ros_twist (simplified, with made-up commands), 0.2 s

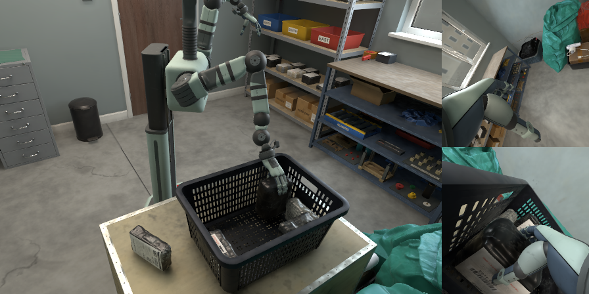R 462 -393 158, 5 -6 -100, 57 -82 7, 81, tips 12 -6 104, 18 93 101, 4 92 104, -11 92 101. L 324 432 559, 0 0 -100, -100 0 0, 81, tips 13 10 103, 18 -89 104, 3 -89 105, -11 -90 102. Base. Camera 284 -1326 927, -5 84 -55, 100 8 4

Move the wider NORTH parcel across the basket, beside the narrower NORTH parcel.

right_twist: {linear: {x: 0.000, y: 0.000, z: 0.000}, angular: {x: 0.00, y: 0.00, z: 0.00}}
right_gripper: {position: 0.081}
right_thumb: {thumb_x: 0.000, thumb_y: -0.096, thumb_z: -0.010}
right_index: {index_x: 0.004, index_y: 0.055, index_z: -0.015}
right_middle: {middle_x: 0.000, middle_y: 0.040, middle_z: -0.005}
right_ring: {ring_x: 0.000, ring_y: 0.025, ring_z: -0.005}
left_twist: {linear: {x: 0.000, y: 0.000, z: 0.000}, angular: {x: 0.00, y: 0.00, z: 0.00}}
left_gripper: {position: 0.081}
left_thumb: {thumb_x: 0.000, thumb_y: 0.000, thumb_z: 0.000}
left_index: {index_x: 0.000, index_y: 0.000, index_z: 0.000}
left_middle: {middle_x: 0.000, middle_y: 0.000, middle_z: 0.000}
left_ring: {ring_x: 0.000, ring_y: 0.000, ring_z: 0.000}
cmd_vel: {linear: {x: 0.000, y: 0.000}, angular: {z: 0.00}}
